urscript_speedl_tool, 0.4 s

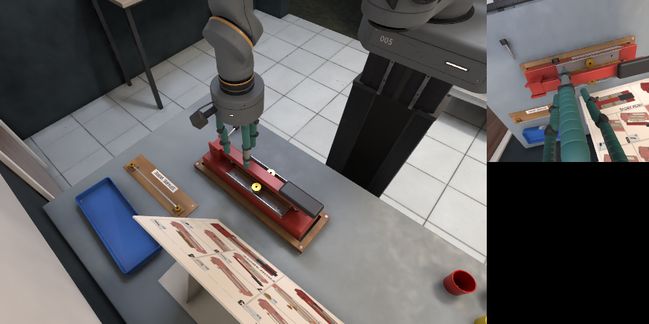R -19 528 423, 1 100 1, 97 -1 -23, 59. Base. Camera 665, -2 80 59, 100 3 0

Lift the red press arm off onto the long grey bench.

speedl(in_tool([-0.018, 0.004, 0.025, 0.00, 0.00, 0.00]), a=5)
rq_move(138)
set_base([0.000, 0.000, 0.000])
